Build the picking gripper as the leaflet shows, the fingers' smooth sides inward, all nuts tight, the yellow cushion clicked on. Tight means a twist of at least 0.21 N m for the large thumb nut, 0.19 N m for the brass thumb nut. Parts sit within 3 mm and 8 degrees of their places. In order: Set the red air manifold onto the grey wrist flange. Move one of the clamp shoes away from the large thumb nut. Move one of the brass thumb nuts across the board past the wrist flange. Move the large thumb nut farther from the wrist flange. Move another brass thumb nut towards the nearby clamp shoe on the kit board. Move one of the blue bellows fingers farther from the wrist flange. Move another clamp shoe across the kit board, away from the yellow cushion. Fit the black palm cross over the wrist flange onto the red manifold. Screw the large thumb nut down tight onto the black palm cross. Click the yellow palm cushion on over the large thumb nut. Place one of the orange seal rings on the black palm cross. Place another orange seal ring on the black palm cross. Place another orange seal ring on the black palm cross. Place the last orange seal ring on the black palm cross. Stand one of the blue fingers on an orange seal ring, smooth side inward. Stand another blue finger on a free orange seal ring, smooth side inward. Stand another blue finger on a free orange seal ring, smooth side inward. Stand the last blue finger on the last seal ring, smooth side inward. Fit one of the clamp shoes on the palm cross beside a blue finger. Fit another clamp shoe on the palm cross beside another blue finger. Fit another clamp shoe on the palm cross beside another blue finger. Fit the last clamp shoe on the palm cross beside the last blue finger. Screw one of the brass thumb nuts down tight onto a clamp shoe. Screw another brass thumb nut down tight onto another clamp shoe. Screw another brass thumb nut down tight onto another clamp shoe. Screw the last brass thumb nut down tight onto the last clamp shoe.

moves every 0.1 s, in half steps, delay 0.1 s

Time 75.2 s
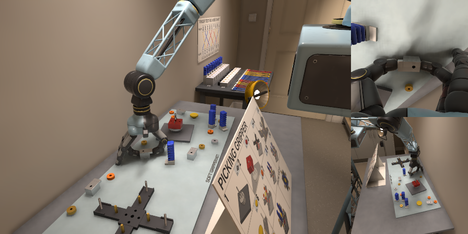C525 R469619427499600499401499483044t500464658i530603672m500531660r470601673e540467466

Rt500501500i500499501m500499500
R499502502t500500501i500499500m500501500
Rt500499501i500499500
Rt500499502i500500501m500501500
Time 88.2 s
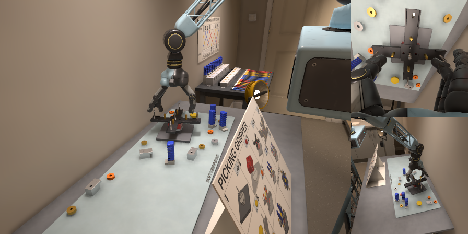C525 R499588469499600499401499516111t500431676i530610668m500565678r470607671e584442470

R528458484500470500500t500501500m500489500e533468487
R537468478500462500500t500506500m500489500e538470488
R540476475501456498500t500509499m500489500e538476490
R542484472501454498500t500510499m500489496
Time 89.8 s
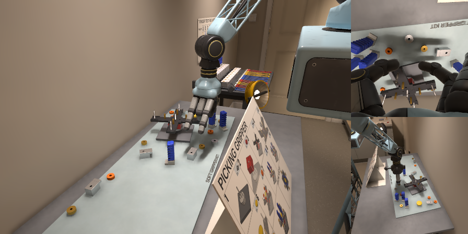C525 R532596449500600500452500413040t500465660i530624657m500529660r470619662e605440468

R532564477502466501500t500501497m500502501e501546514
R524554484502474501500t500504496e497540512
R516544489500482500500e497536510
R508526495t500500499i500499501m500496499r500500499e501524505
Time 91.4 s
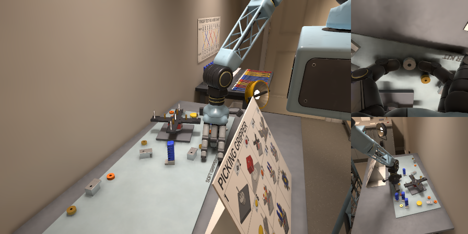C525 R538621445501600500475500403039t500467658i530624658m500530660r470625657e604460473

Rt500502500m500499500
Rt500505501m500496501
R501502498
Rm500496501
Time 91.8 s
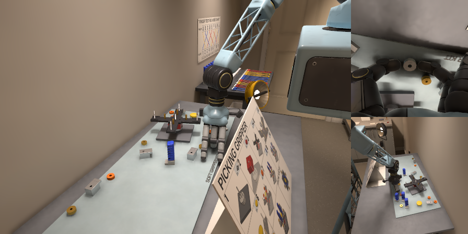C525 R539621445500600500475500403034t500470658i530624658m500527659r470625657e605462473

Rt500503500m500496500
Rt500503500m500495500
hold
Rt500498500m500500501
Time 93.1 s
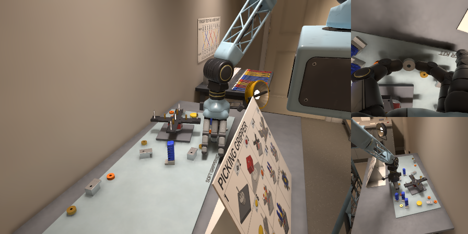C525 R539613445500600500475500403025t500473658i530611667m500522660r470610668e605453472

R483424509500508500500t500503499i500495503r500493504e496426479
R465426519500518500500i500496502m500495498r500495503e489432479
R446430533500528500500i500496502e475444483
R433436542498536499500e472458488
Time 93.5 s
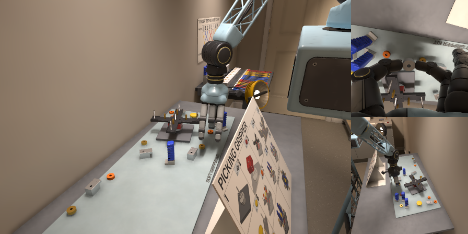C525 R535598447500600501469501405024t500474658i530605671m500521660r470602673e605439467

R423442547498540499500i500497502e469472493
R422454549500542500500e466486498
R421470546499542502500e460500504
R423484547500540500500e457512509
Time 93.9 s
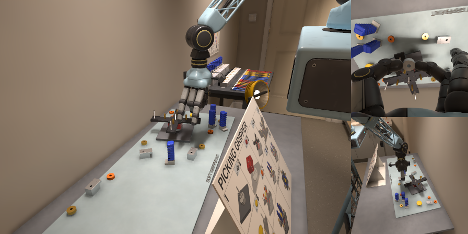C525 R521586456501600500444501417024t500474658i530601674m500521660r470600674e598433466

R423500547500540500500e451524513
R426508547500540500500e448528513
R438514538500532500500e453528512
R456516527502524501500e464524509
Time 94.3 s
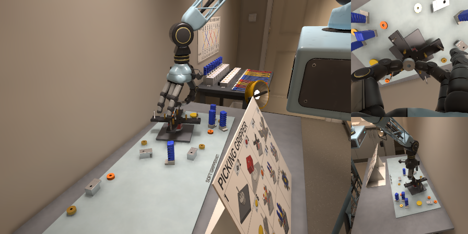C525 R505585466501600500423501437024t500474658i530600674m500521660r470600674e589437468

R477510514502512501500
hold
R500500500
hold
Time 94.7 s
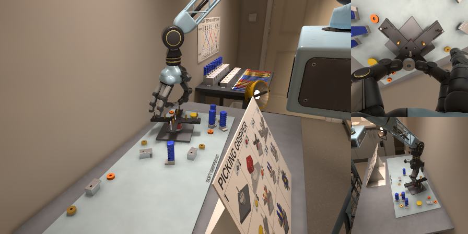C525 R499587470501600500416501446024t500474658i530600674m500521660r470600674e584440469

R500502500
R499512497
R498526496501500503500
R498534496
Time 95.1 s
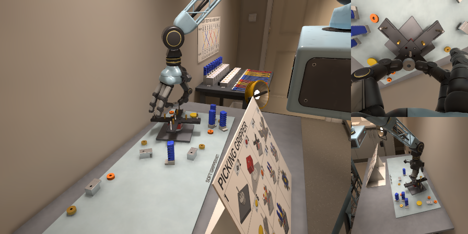C525 R499588470501600500416501445024t500474658i530600674m500521660r470600674e583441469

R498532496
R498524496e494522506
R499520497
R502518501
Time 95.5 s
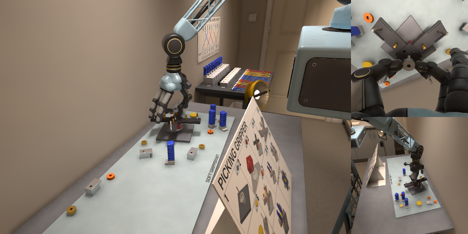C525 R498594469500600500416500445024t500474658i530600674m500521660r470600674e581445471

R500516500
R500518500
R500520500
R500522500
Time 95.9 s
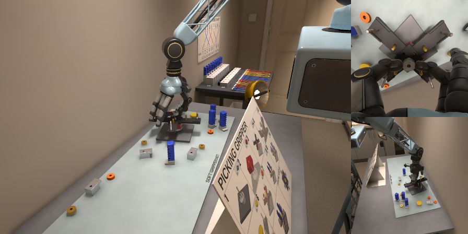C525 R498598469500600500416500445024t500474658i530600674m500521660r470600674e580447471

R499520497
R501512498
hold
R501500498
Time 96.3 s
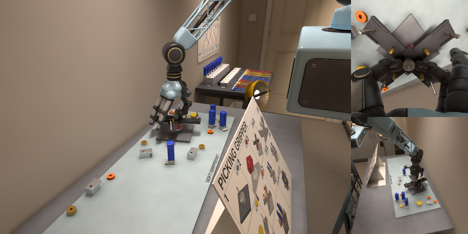C525 R498602469500600500416500445024t500474658i530600674m500521660r470600674e579450472

hold
Rt500502500i500500499m500496498
Rt500501500i500500499m500499500
R500498500t500499500i500501500m500501500
Ri500501500
R500500500t500499500m500501500
R502504501t500499500m500501500
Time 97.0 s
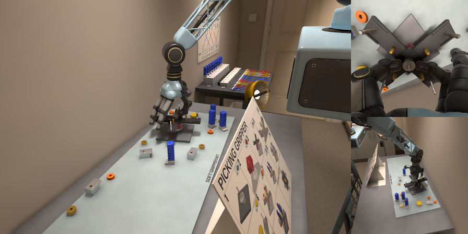C525 R498601469500600500416500445027t500473658i530601674m500523660r470600674e579450472

R503508502t500497500m500502500
R503508502e501512503
R502508501t500499500e501510503
Rm500501500e499508502
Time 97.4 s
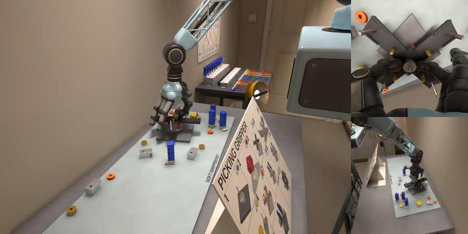C525 R499603469500600500416500445030t500471658i530601674m500524660r470600674e579451472

hold
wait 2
R499498502t500500501
R499494502
R505494491m500500501
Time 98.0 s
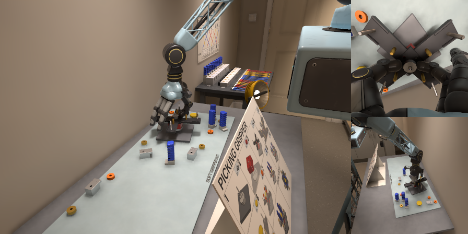C525 R499603469500600500416500445031t500471657i530601674m500525660r470600674e579451472

R513496482
R519498488i500504498r500504498
R515500506t500501500i500514491m500501500r500514491e513502501
R497500528i500516490r500516490e505512503
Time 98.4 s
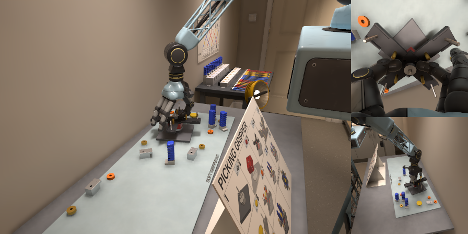C525 R501602467500600501416500445031t500471658i530601673m500525660r470601673e580449472

R478500541i500514490r500514490e495520504
R466500526m500497499e482518503
R469500498i500503497m500495498
R492500467500500500500i500505496r500503498
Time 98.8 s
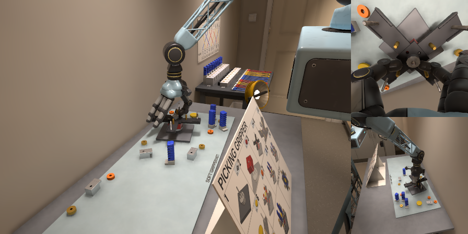C525 R498602473500600500416500445033t500472658i530617664m500528661r470618662e580452472

R517500456i500509492m500499500r500504497
R534500474i500508493
R531500502r500502498e523496500
R508498533e517508503
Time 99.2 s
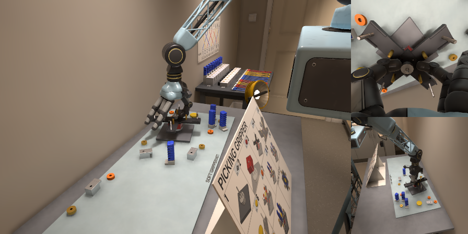C525 R500602467500600500416500445032t500471658i530620661m500526660r470622659e579449472

R482500543i500504496r500502499e500518504
R466500529e482516503
R469502498m500496498e478510501
R493500465i500505496m500498499e485494498
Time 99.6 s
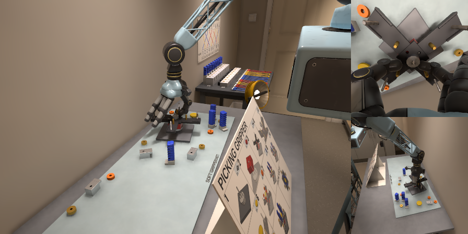C525 R498602473500600500416500445032t500471658i530621660m500527661r470624657e580451472

R518500455e500484496
R534498474i500503497e518484497
R531500502e522494499
R507498535e515504502
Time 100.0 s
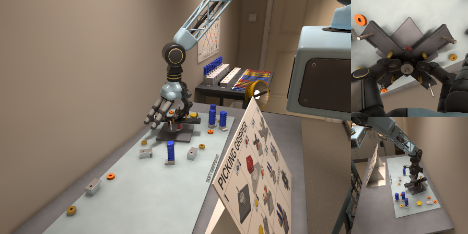C525 R499602466500600500416500445032t500471658i530625657m500526660r470624657e579450472

R482500543e500518504
R467500527e482514503
R472502497e474508501
R492500467e483494497
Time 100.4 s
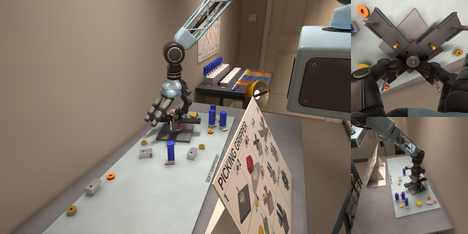C525 R498602473500600500416500445032t500471658i530625657m500527660r470624657e580451472

R517500456r500501499e500486496
R534500474e518486497
R531500502e523492500
R508498533e511504502
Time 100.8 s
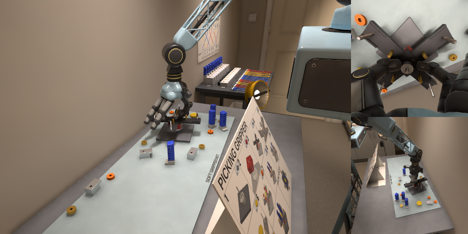C525 R499602466500600500416500445032t500471658i530625657m500526660r470625657e579450472

R482500543e498514503
R466500529e480514502
R470500499e478510501
R493500465e485496498
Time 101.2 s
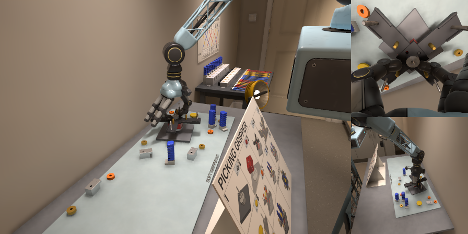C525 R498602473500600500416500445032t500471658i530625657m500527660r470625657e579451472

R518500455e502486497
R534500474e515486498
R531500502e522492499
R507500535e515504502
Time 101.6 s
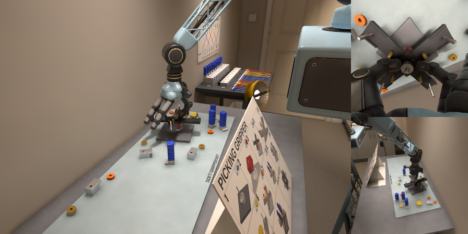C525 R500602466500600500416500445032t500471658i530625657m500526660r470625657e579449472

R481500544e498516503
R466500529e482516503
R470500496e477508500
R493498465e483494497
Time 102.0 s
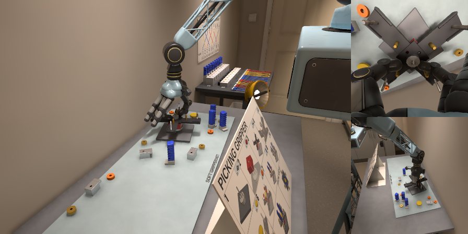C525 R498602473500600500416500445032t500471658i530625657m500527660r470625657e579451472

R518498455e500484496
R534500474e515486498
R533500503e523494500
R507500535e517508503
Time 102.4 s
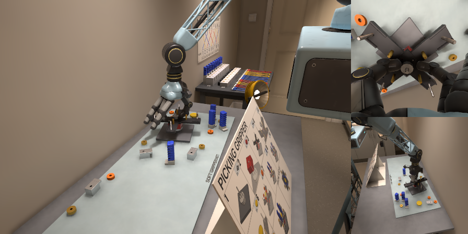C525 R500602466500600500416500445032t500471658i530625657m500526660r470625657e579449472

R482500543
R466500529
R469500498
R493500465
